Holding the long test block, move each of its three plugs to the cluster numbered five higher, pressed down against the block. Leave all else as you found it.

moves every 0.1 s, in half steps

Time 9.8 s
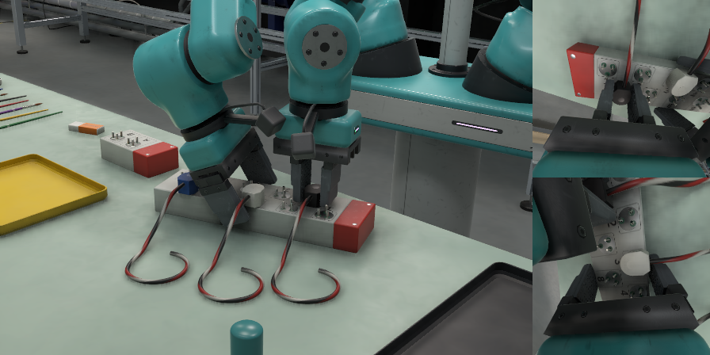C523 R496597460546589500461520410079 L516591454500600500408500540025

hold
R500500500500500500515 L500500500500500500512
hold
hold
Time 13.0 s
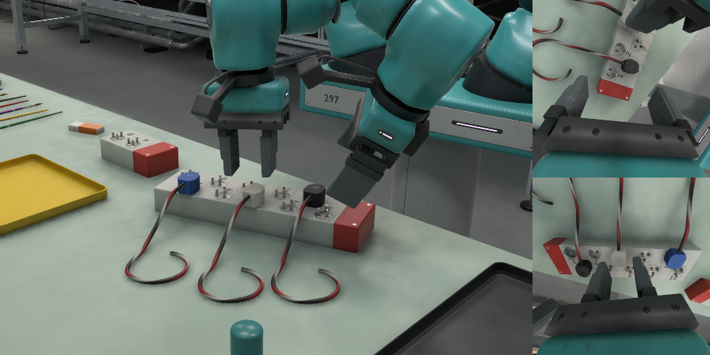C523 R496584454505600497403505524036 L525578445459586531524477594094

R508506497506528508500 L508502494501526512500
R505510497504524507500 L505506497499522510500
R503508498504514502500 L503506498500514507500
R502506499501508502500 L503506498499508503500
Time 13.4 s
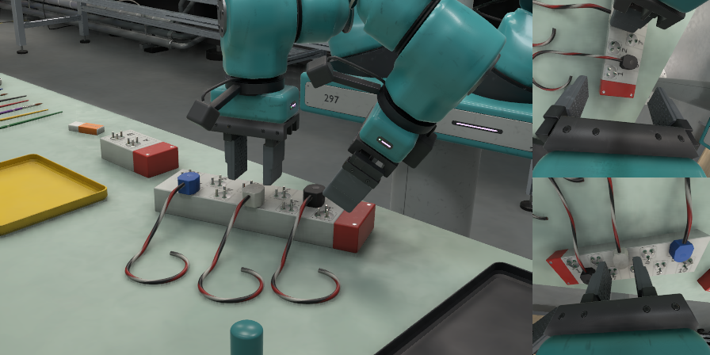C523 R497585454501600500408501538036 L526579444458583537538479590094

R500504500501504502500 L502504499500504500500
hold
hold
hold
hold
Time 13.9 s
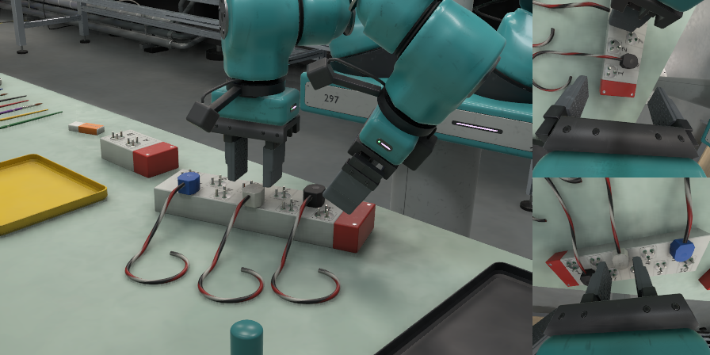C523 R497586454500600500408500540036 L526580444459583538539479589094

R500508500 L491518508
R500516500 L482538517
R498522501 L476550521
R500522500 L477548523
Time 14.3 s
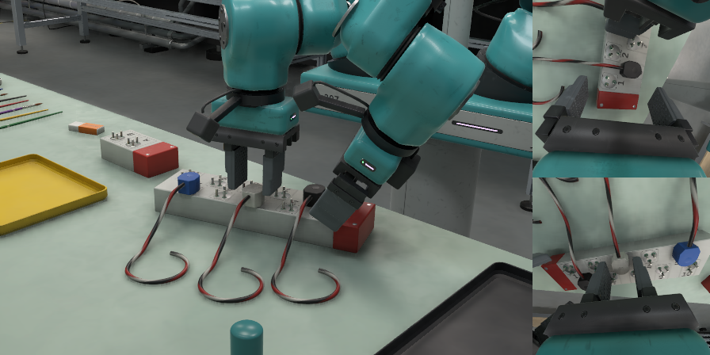C523 R497589454500600500408500540036 L522588447459583538539479589094

R499520498 L478544522
R500514500 L484534516500500500490
R498508501 L489522509
R500504500 L494512506
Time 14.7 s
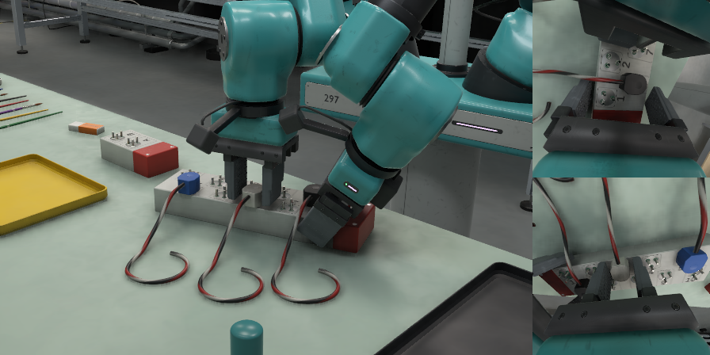C523 R497592454500600500408500540036 L519595450459583538540479589084

L497504502
hold
R500500500500500500477 L500500500500500500478
hold
